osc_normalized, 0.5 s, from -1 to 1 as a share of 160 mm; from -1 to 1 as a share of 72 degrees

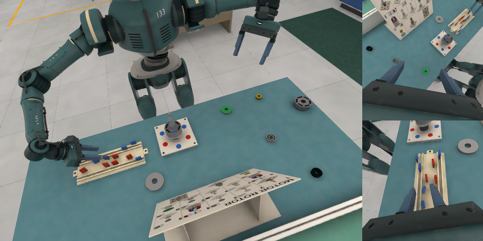R 441 -359 904, -14 63 -76, 98 22 0, 36. L 414 302 1158, 29 -42 -86, -83 -56 0, 90. Base. Camera 935 -53 1591, -61 9 -79, 28 95 -11

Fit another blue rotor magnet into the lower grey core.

[-0.026, -0.187, -0.098, -0.003, -0.005, 0.018, 0.35, 0.000, 0.000, 0.000, 0.000, 0.000, 0.000, -0.64, 0.000, 0.000, 0.000]
